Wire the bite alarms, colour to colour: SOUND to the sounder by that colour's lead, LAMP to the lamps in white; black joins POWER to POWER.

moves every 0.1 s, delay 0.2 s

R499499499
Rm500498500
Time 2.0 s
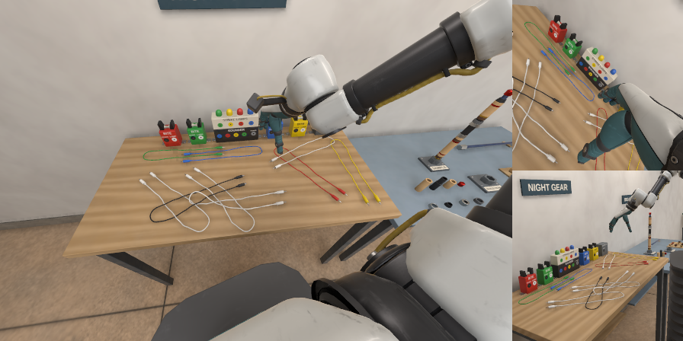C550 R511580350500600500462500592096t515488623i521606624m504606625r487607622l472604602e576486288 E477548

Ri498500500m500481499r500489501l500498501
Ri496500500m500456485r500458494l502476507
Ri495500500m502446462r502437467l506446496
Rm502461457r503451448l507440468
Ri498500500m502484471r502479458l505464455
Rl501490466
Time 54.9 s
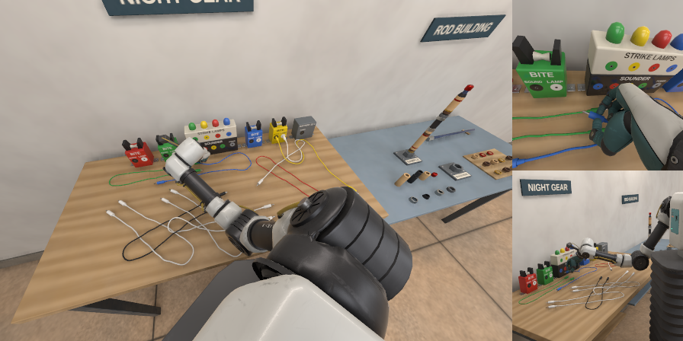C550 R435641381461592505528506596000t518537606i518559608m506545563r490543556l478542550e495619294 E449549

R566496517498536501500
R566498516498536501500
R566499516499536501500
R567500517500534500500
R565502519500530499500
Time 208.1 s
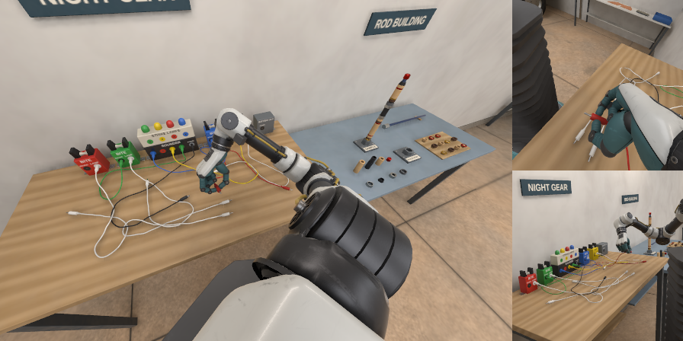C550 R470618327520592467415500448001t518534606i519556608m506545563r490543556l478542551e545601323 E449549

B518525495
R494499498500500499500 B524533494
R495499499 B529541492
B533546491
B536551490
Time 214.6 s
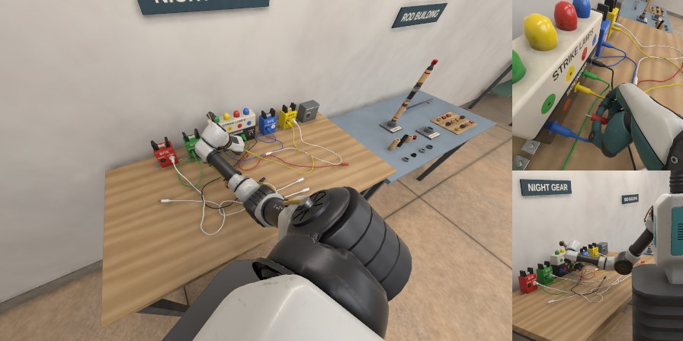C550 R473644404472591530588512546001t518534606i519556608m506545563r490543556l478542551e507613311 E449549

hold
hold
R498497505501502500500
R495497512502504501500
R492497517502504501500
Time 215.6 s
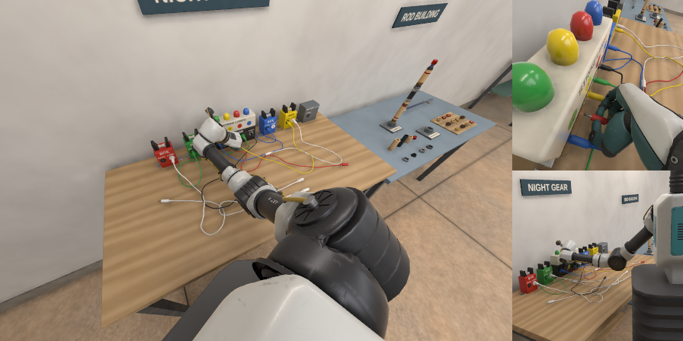C550 R470644412473591532590512542001t518534606i519556608m506545563r490543556l478542551e500607315 E449549

R498498503t500506497i501494497
Rt501508496i502493496
Rt501509496i502492496
Rt501510495i502491495
R500499501t501511495i501489494
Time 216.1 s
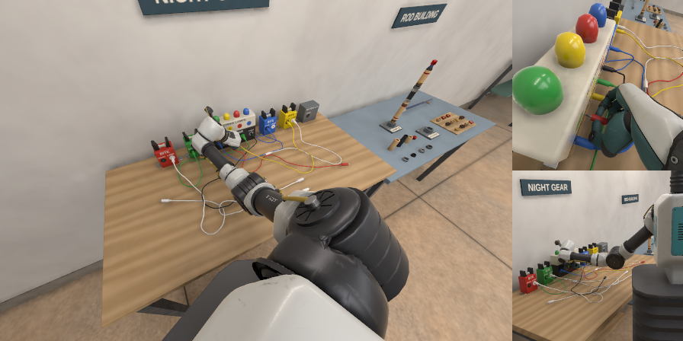C550 R469644414473591533590512541001t518534606i519556608m506545563r490543556l478542551e498605317 E449549

Rt501512494i501488493
hold
hold
hold
hold
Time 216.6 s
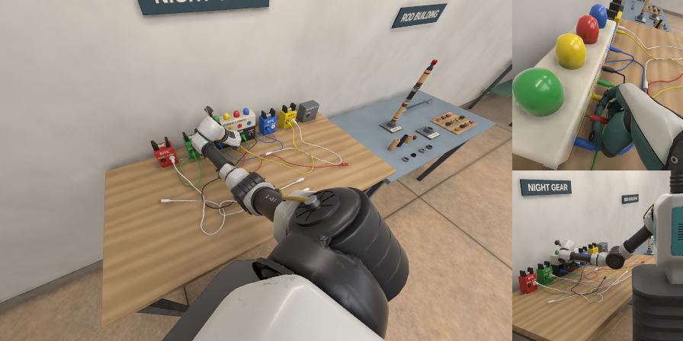C550 R469644414473591533590511541001t517534606i521556609m506545563r490543556l478542551e498605317 E449549

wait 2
R498499499501502501500t502515492i500486490
R497499500502504501500t503522486i502480484l500500501
R496499501501505501500t504525484i503478482
R496498502500505500500i504477482
R496497503499505500500t504522485i505479484
R495497505500505500500t504524483i505477482l501500499
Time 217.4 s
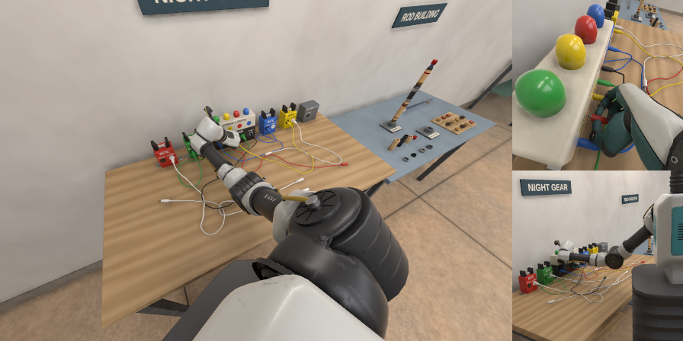C550 R468644414475590536592511537000t517535606i519556609m506545563r490543556l478542551e496604317 E449549

R495498506500503500500t505524484
R495498507
hold
hold
hold
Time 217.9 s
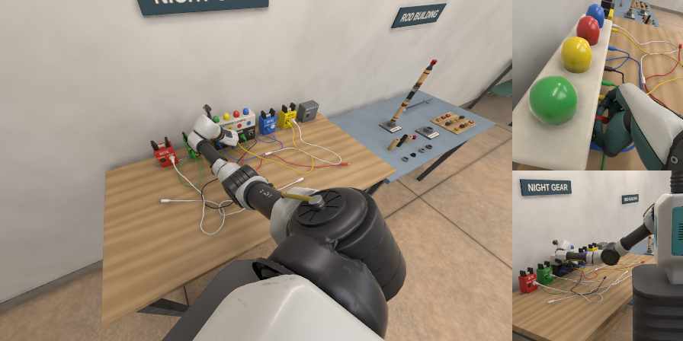C550 R467644416477590536594511531000t515536606i519556609m506545563r490543556l478542551e491599320 E449549

R499498501t503513493i502487492
R500498499500500500500t500501500i500499500
R500498499t500498500i499502500
R500497498t500496500i499504500
R501493495t501491499i499510499m500499503r500499502l500499501
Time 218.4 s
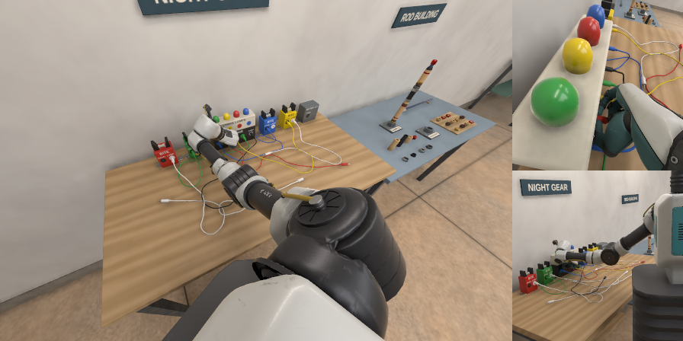C550 R467643416477590536594511531001t515535607i519557609m506545563r490543556l478542550e492599319 E449549

R503488489500500499500t501489501i498510499m500500506r500497503l500498505
R506484475500500498500t502491501i498509499m500500506r500498506l500499504
R507482461500500497500t502500500i499503499m500500506r500499504l501498504
R504483447500499496500t501503500i500498500m500499505l501499504
R500485440501497496500m500499504r500500502l500499504
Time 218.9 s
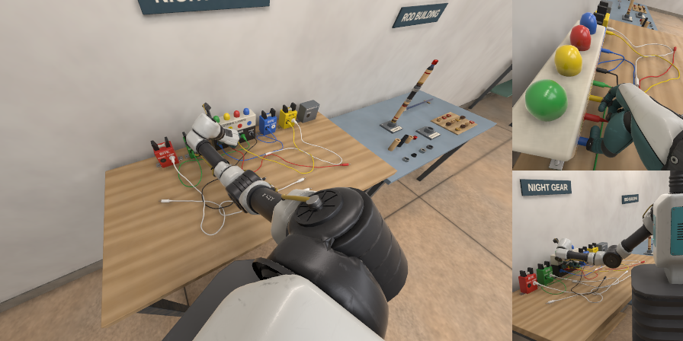C550 R469640410478591536594510531018t517524607i517569608m506544569r490540561l478540555e495603317 E449549

R497493435501497495500t500502500
R496503435501497495500r500500502l500500502
R496511441500498495500i500499500r500500502
R497514451500498496500r500500502
R498515465500499497500r500500502
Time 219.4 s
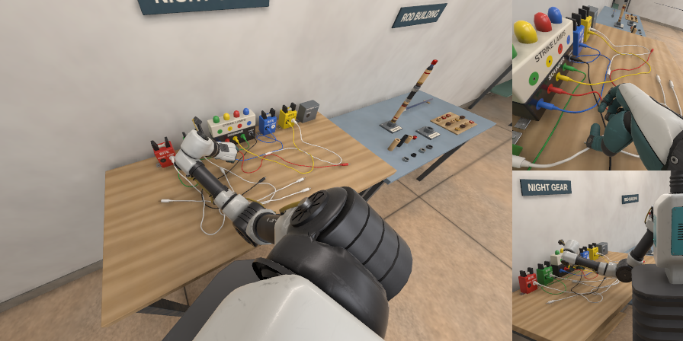C550 R468637382483592537594503535012t517528607i517566608m506543574r490540564l478539559e500618299 E449549

R499513477
R499508489
hold
hold
hold
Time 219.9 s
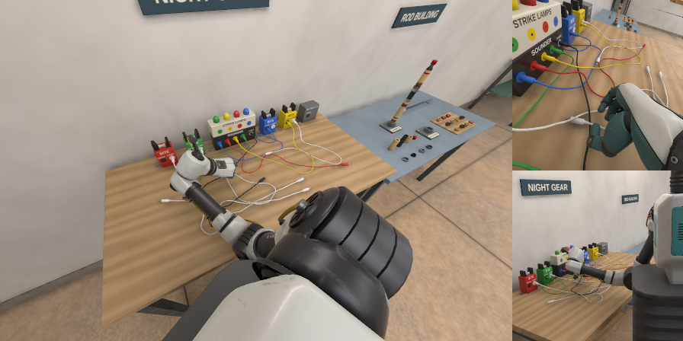C550 R468643370486592536593500536011t517528607i517566608m506543574r490540566l479539560e500624286 E449549

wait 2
R499501501500498500500
R497505505500495500500
R495510509500491500500
R493513510501489500500
R495516508501489500500
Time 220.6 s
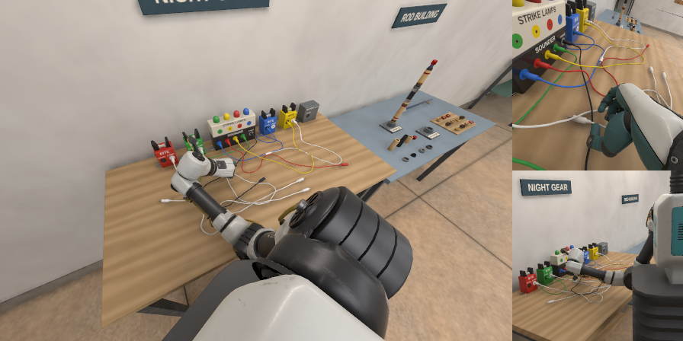C550 R467645371485592535592500540011t517528607i517566608m506543574r490540566l479539560e501624286 E449549

R497516504500492500500
R499514501500495500500
R500510499
R500505500
R500501502
